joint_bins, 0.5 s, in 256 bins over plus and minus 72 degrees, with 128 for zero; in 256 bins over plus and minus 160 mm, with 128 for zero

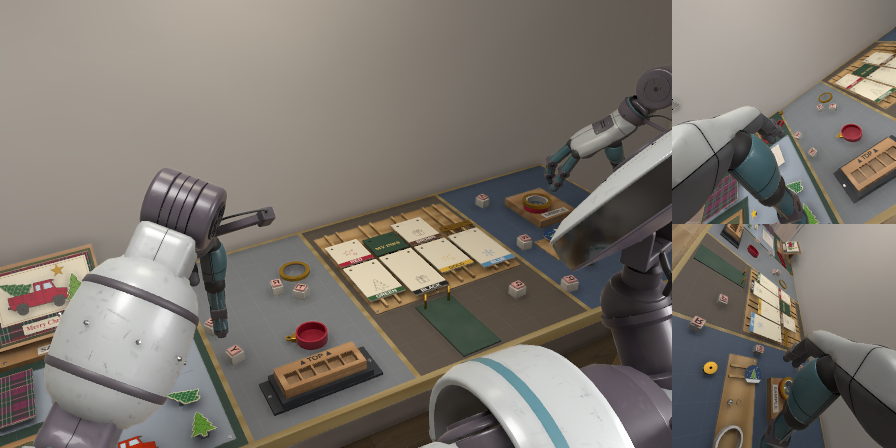R joints 124 74 -75 98 101 -67 -47, 762 -457 148, 24 -20 -95, 46 88 -6, 119, tips 21 -14 152, 34 129 154, 9 130 155. L joints 72 72 -1 129 75 -99 38, 589 407 226, 0 0 -100, -100 0 0, 119, tips 21 14 152, 34 -129 154, 9 -130 154. Torso joints 272. Base. Camera -238 490 819, 81 -29 -51, -37 -93 -5

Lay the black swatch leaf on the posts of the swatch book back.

129 127 128 122 144 118 136 255 128 128 128 128 128 128 128 128 128 127 128 128 128 128 128 128 255 128 128 128 128 128 128 128 128 128 130 128 128 128
